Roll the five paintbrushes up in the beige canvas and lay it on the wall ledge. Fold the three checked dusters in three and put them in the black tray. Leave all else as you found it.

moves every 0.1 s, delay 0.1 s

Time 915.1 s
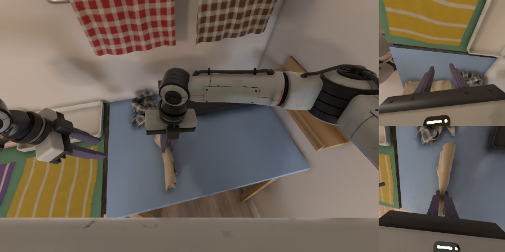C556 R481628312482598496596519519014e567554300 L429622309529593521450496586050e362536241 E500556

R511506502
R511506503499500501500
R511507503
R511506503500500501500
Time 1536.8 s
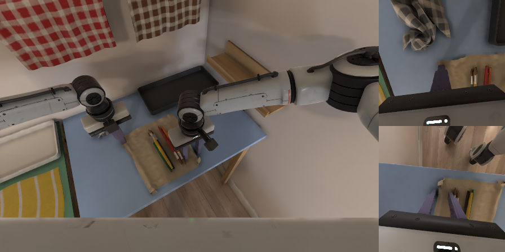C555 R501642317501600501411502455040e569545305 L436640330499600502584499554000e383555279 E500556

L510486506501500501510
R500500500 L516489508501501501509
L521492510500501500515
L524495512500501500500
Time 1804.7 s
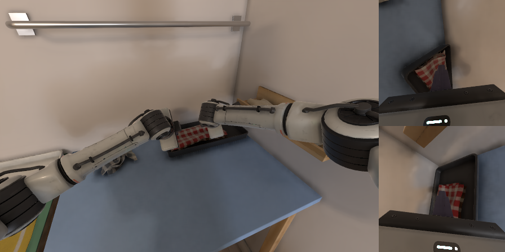C532 R528595408517560578525574437000e564534301 L487596392510563577475426563000e423567293 E500532

R500503502 L499503501
R499503501 L500503501
R499503501
R499502501 L500502501
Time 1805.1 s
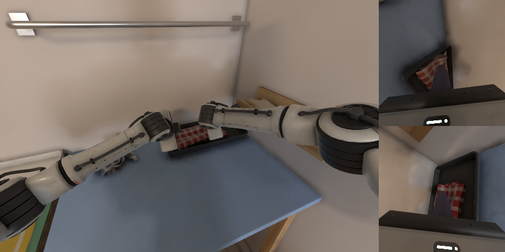C532 R528597409517560578525574438000e563535301 L487598392510562577475426563000e423568293 E500532

R500502501 L499502502
R499501502 L498502502
R499500502 L499501502
R499500502 L499500503
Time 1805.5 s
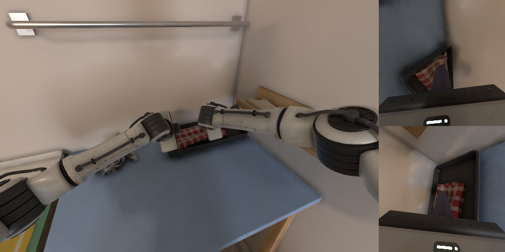C532 R528598410517560578525574438000e562536301 L487598393510562577475426563000e423568293 E500532

R500500503 L499499503
R499500503 L499499503
R498500503 L499500503
R499500503 L499500502
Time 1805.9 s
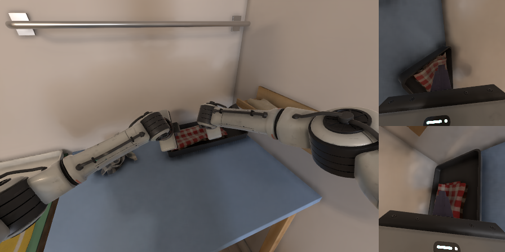C532 R527598411517560578525574437000e560537301 L486598394509563577475426563000e424568293 E500532

R499500502 L499500502
R499500502 L499500502
hold
L500500501
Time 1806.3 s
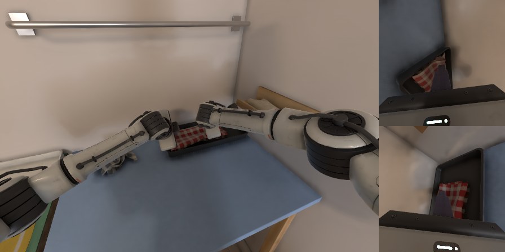C532 R527598412517560578525574438000e559538301 L486599395510562577475426563000e424568294 E500532

hold
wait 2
R500500501
hold
hold
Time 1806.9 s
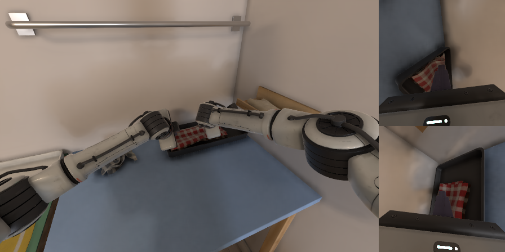C532 R527598412517560578525574438000e559538301 L486599396510562578475426563000e424568294 E500532

R500501501501500500500 L499500500
R500502501 L499501501501500501500
R499502501 L499501502
R499500502500500499500 L499501502
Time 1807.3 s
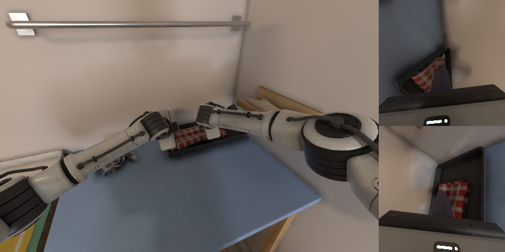C532 R527599413517559579524575438000e558539301 L486599396509562578475426562000e424568294 E500532

R499500502 L499500502
R499500502 L499500502
R500500503 L499500502
R499501503 L499499503
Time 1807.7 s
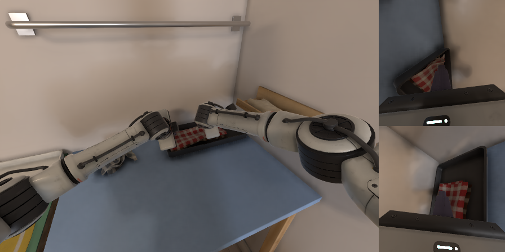C532 R526599414518559579525574438000e557540301 L485599397509562578475426562000e424568294 E500532

R499501503 L499499503
R498500502 L500500502
R499499502 L500500502
hold
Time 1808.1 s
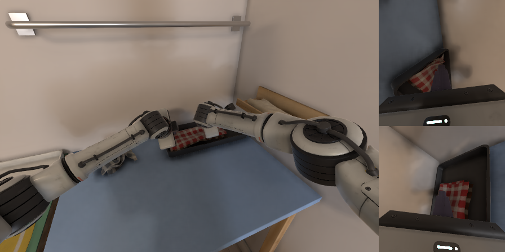C532 R526599415518559578525574438000e555541301 L485599398509562578475425562000e424567294 E500532

R500500501 L499500501
hold
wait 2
R500499500 L500499499
R500498500 L500498499
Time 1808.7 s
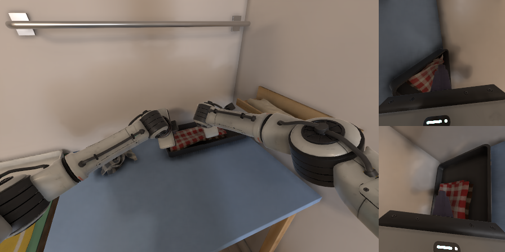C532 R526599415518559578525574438000e554542301 L484599398509562578475425562000e425567294 E500532

R500495499 L500496499
R500494498 L500494499
R501493498 L500493499
R500493497 L500492498
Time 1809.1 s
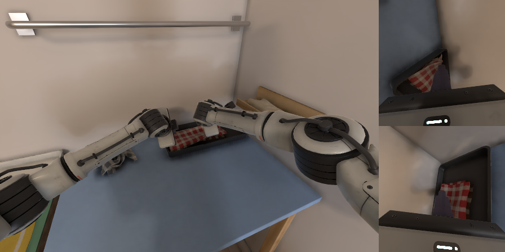C532 R526597414518559579525575438000e555540301 L484597398509562578475425562000e424567294 E500532

R500491495 L498490495
R498489492500499500510 L496488492499499500510
R498486487499500500507 L493484486498499499507e487491499
R496484483499500500510 L491481479498500499510
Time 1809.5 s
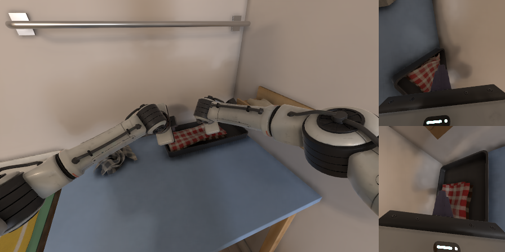C532 R526593412517559579526575438000e559536301 L484593396509562578475426562000e423565294 E500532

R495483479498500500500e511477498 L488478473498500499500
R495483477498500499515 L487477471497500499515
R494482477498500499500 L485478471496499498500
R493485479498499500500 L484482473496497497512
